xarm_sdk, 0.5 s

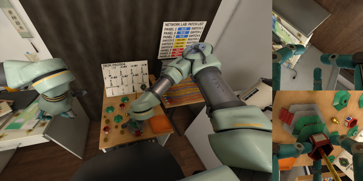R 411 -97 130, 44 -1 -90, 90 -3 44, 42, tips 0 -19 134, 30 16 148, -31 17 148. L 405 236 289, 26 43 -87, -44 -75 -50, 41, tips 0 14 133, 31 -18 147, -31 -17 147. Base. Camera 108 -20 614, 73 -18 -66, -24 -97 0
right.set_servo_cartesian([410.7, -96.7, 130.3, 154.1, -0.2, 87.9])
right.set_gripper_position(254)
right.move_thumb(0.0, -19.1, 134.0)
right.move_index(29.5, 16.3, 147.8)
right.move_middle(-30.6, 16.7, 147.7)
left.set_servo_cartesian([405.0, 236.0, 289.2, -150.1, -0.2, -30.6])
left.set_gripper_position(244)
left.move_thumb(0.0, 14.1, 132.8)
left.move_index(31.0, -17.6, 146.7)
left.move_middle(-30.8, -17.5, 146.7)
base.move(0.0, 0.0, 0.0)

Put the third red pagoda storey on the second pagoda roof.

right.set_servo_cartesian([410.2, -97.0, 126.5, 154.1, -0.2, 88.0])
right.set_gripper_position(312)
right.move_thumb(0.0, -20.1, 133.9)
right.move_index(35.5, 20.4, 147.8)
right.move_middle(-36.5, 20.8, 147.7)
left.set_servo_cartesian([405.2, 236.0, 289.0, -150.1, -0.2, -30.6])
left.set_gripper_position(242)
left.move_thumb(0.0, 13.5, 132.5)
left.move_index(30.6, -17.3, 146.4)
left.move_middle(-31.2, -17.9, 147.2)
base.move(0.1, 0.0, 0.0)
